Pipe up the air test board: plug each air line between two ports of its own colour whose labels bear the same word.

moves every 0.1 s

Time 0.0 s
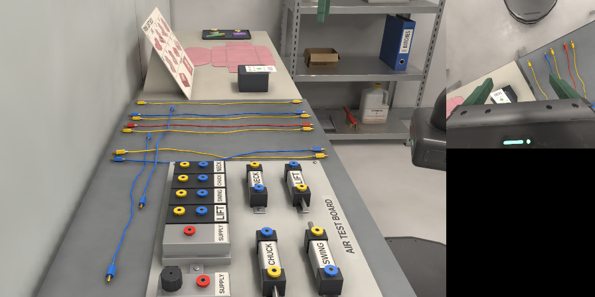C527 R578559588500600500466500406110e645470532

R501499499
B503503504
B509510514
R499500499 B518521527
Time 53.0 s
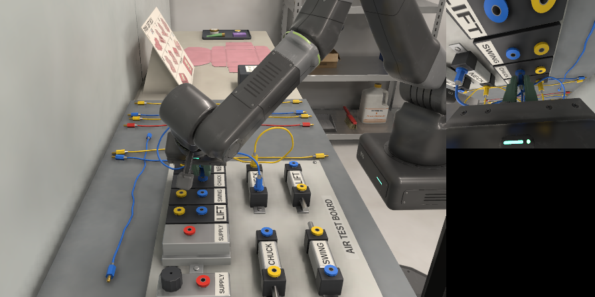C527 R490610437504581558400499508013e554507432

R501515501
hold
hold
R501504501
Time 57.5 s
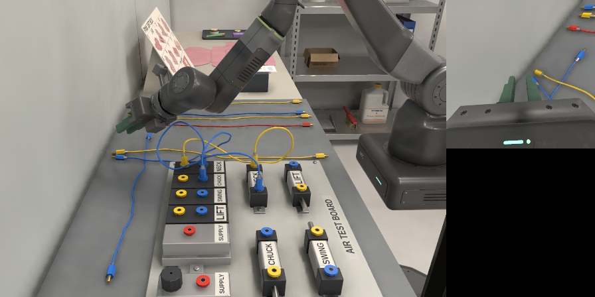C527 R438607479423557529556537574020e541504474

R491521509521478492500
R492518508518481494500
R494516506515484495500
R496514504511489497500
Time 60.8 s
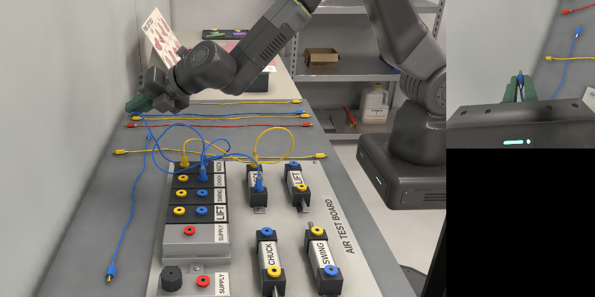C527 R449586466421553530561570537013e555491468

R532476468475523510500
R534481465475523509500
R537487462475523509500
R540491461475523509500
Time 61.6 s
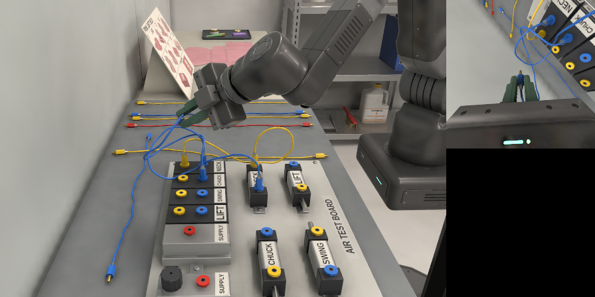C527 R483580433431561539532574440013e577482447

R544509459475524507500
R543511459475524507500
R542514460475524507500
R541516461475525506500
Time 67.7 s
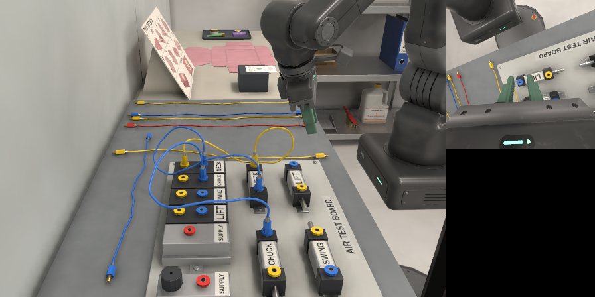C527 R548589450536592516484523404025e594473460

R520525561493493473500
R520530559492493474500
R520534556491493475500
R519536550490494477500
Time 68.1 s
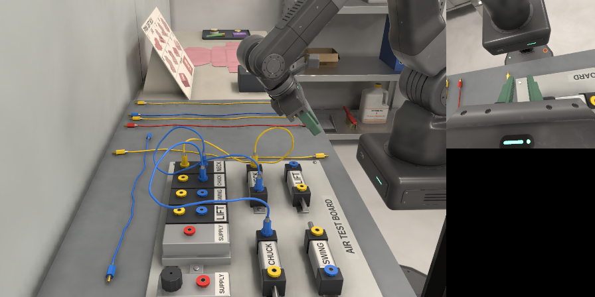C527 R556602474566575510501513401025e573480464

R518536543491495479500
R515533533492495484500
R513529522494496488500
R510522513497498493500
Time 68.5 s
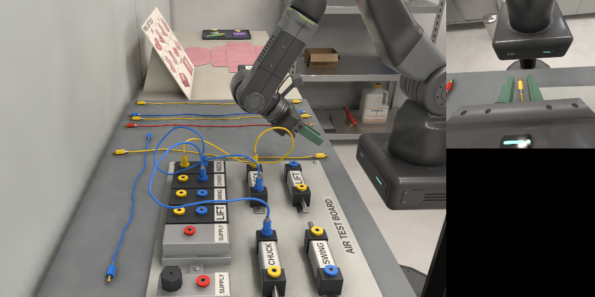C527 R562616486580559507508501400025e551495469

R506516506499499496500
R503508502
R502503501500500500500
R501500500
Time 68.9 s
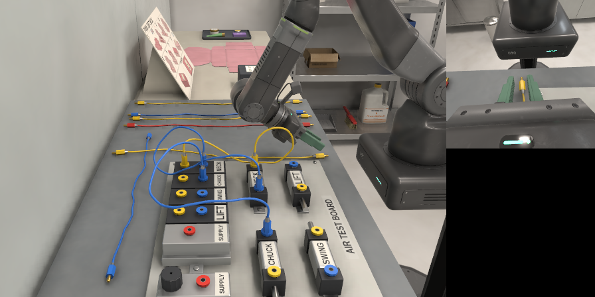C527 R563619487582557507509500400025e546499470

hold
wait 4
R501500499
hold
hold
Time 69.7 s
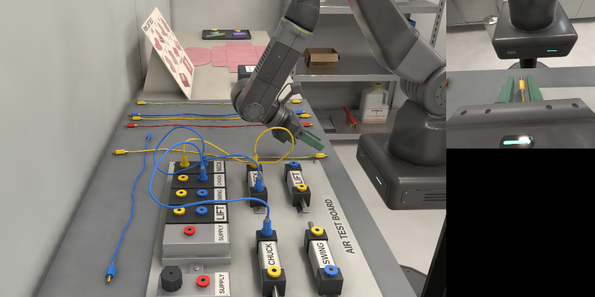C527 R562619486582557507509500400025e546499470

hold
R502507501
R502515501
R501517500
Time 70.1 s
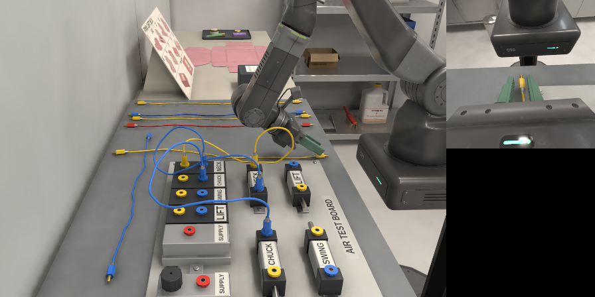C527 R563623487582557507509500400025e544502470

R501514500
R501508500
R501504500500500500476
hold
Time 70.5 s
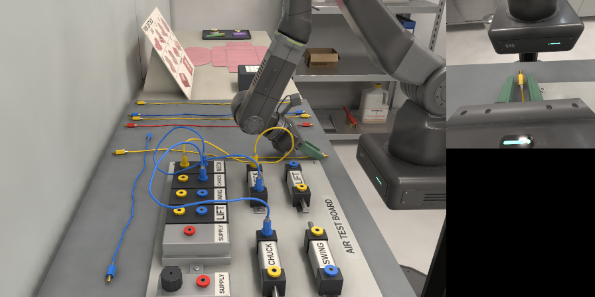C527 R563627487582557507509500400025e541505469

hold
hold
hold
hold
R500497500500500501500
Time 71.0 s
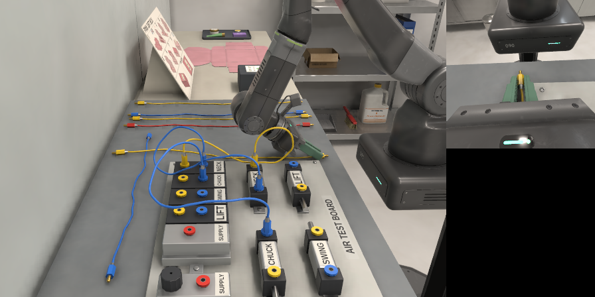C527 R563627487582557507509500400013e541505469

R497487500501500503500
R492475499502501506500
R482463498503502512500
R472456497505502518500
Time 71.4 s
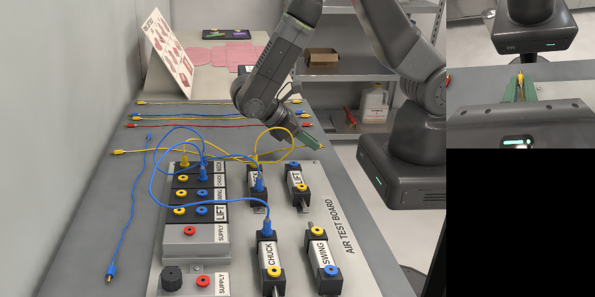C527 R558617486576565508507503400013e551495470

R464453494506502523500
R459454490507502526500
R457457483507502527500
R457461477507502527500
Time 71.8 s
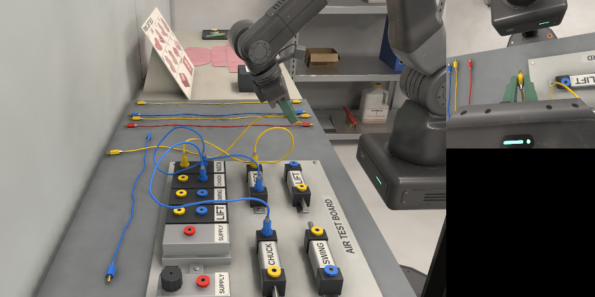C527 R541597481547587513501515401013e576478470

R458466470505503527500
R459471464504503527500
R459477460503502526500
R459483456502502526500
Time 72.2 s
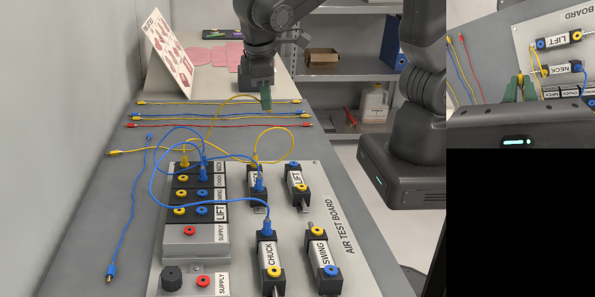C527 R523585466511598519490520403013e590473467

R459491454501502525500
R459497453501501524500
R459503453500501524500
R459509454498500523500
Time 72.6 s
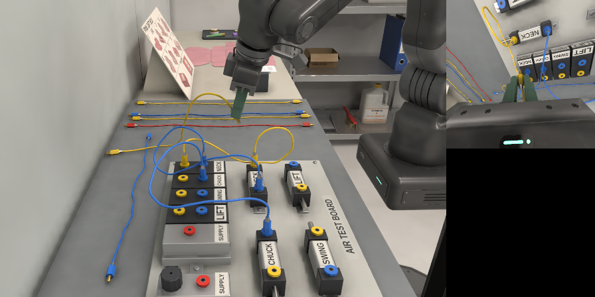C527 R505582446476595521480516403013e590474459

R460516456497499521500
R461522458497499520500
R464528464496499517500
R469532473496499512500
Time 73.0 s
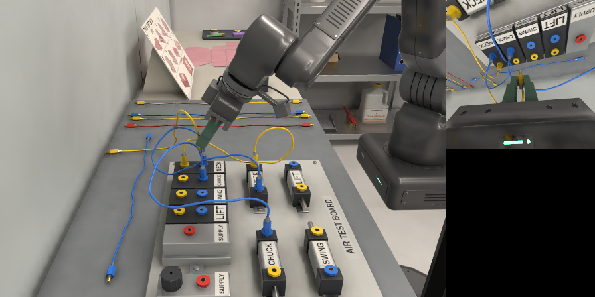C527 R488590428450585517478506403013e580481448

R477532483496498507500
R485530492497498504500
R492524498
R496517501
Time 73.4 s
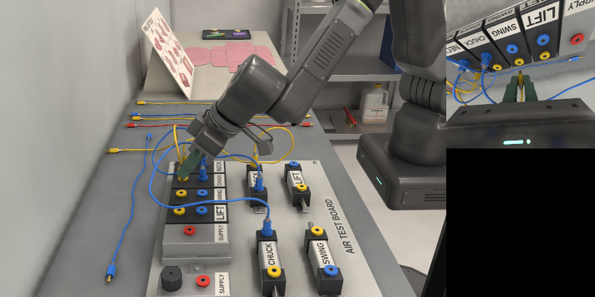C527 R481603422444582512479500402013e569488443

R499508502
hold
hold
hold
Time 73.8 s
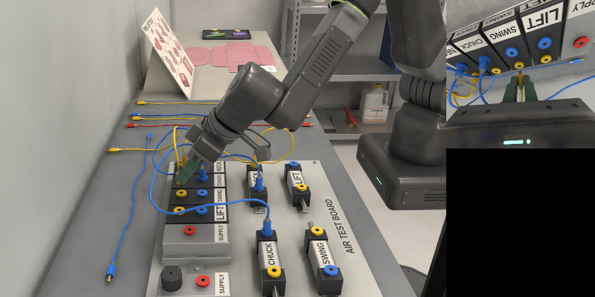C527 R480605422444582512479500402013e568489443

R501500501
hold
hold
hold
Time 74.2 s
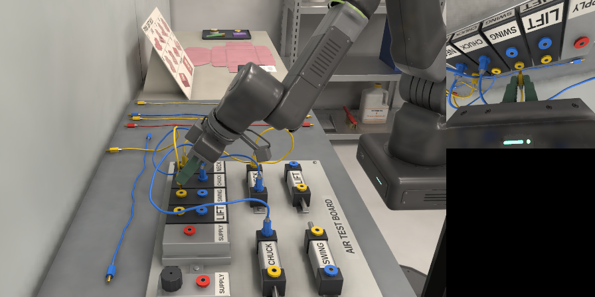C527 R480605422444582512479500402013e568490442

hold
hold
hold
hold
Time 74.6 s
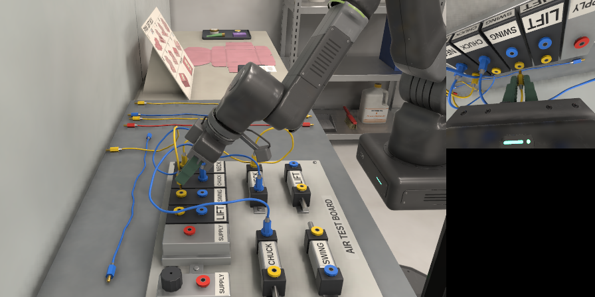C527 R480605422444582512479500402013e568490442

hold
R502502501
R503505501
R502507501
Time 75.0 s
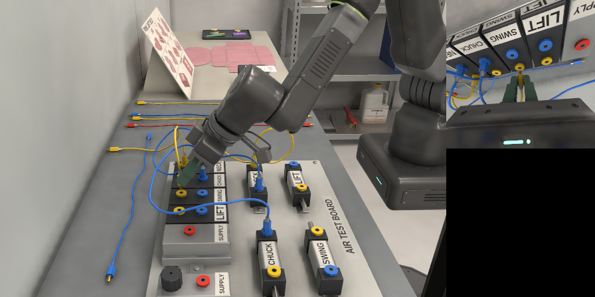C527 R480606422444582512479500402013e567490442

R501508501
R501509501
R501510501
R501512500
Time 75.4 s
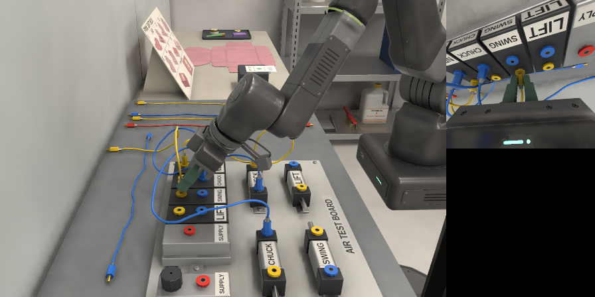C527 R480610422443581512479500402013e565492441

R501515500
R501514500
hold
hold
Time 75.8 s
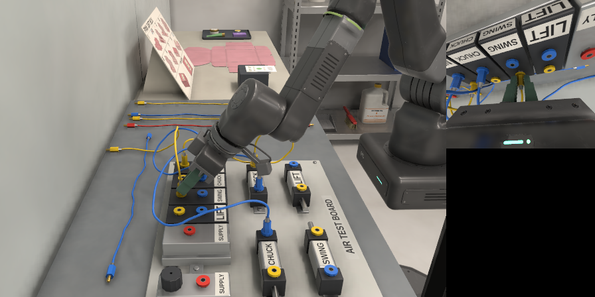C527 R480611423442580513479500402013e563493441

R502505500
R502500501
R502499500
R502499500499500499500
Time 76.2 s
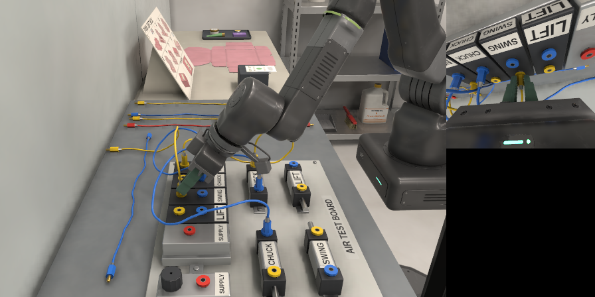C527 R480611423443581512479501402012e564493441

hold
hold
R501499501500500500500
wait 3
R501499500500500500515
hold
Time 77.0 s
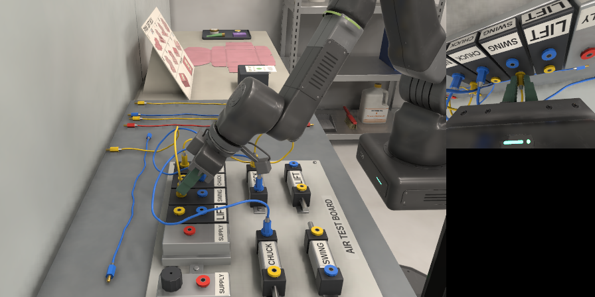C527 R480611423443581512479501402012e564492441

hold
hold
R502498501
R508489500498502500500
